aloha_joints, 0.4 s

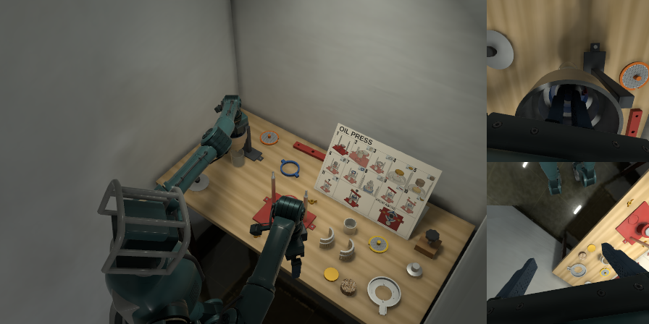R joints 146 21 -114 82 -39 98 -126, 406 -91 1203, 0 0 -100, 0 100 0, 110. L joints 114 25 119 59 -131 -72 -139, 412 645 925, 0 0 -100, 93 37 0, 12. Torso joints 335. Base. Camera 203 -694 2307, 11 65 -75, 97 -24 -6
[1.997, 0.438, 2.074, 1.023, -2.293, -1.255, -2.428, 0.11, 2.553, 0.359, -1.995, 1.433, -0.686, 1.716, -2.206, 1.00, 0.335, 0.000, 0.000, 0.000]

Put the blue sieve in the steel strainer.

[1.989, 0.441, 2.085, 1.026, -2.291, -1.240, -2.430, 0.00, 2.553, 0.359, -1.995, 1.433, -0.686, 1.716, -2.206, 1.00, 0.335, 0.000, 0.000, 0.000]
